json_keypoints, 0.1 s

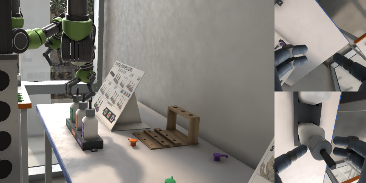R 304 104 127, -39 5 -92, -91 12 40, 46, tips 0 -33 129, 12 31 131, -12 31 130. L 367 386 242, 0 0 -100, -34 94 0, 45, tips 0 32 130, 12 -31 131, -12 -31 131. Base. Camera -479 -1051 464, 69 69 -20, 71 -70 5
{"right": {"points": [350.6, 98.5, 237.7, 333.7, 100.0, 114.3, 273.3, 108.3, 140.6], "thumb": [0.0, -32.5, 129.5], "index": [11.5, 31.1, 130.6], "middle": [-11.5, 30.8, 130.3]}, "left": {"points": [367.3, 386.3, 361.6, 355.8, 416.6, 241.5, 378.1, 355.1, 241.6], "thumb": [0.0, 31.7, 129.5], "index": [11.5, -30.8, 130.8], "middle": [-11.5, -30.8, 130.8]}, "base": [0.0, 0.0, 0.000]}

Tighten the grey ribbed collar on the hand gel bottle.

{"right": {"points": [346.8, 123.3, 237.7, 332.1, 115.3, 114.2, 277.5, 87.2, 140.6], "thumb": [0.0, -32.8, 128.8], "middle": [-11.5, 30.7, 130.2]}, "left": {"points": [367.2, 386.4, 361.5, 355.8, 416.6, 241.4, 378.0, 355.3, 241.6], "thumb": [0.0, 31.9, 129.1], "index": [11.5, -30.8, 130.1], "middle": [-11.5, -30.8, 130.1]}, "base": [0.0, -0.1, 0.000]}
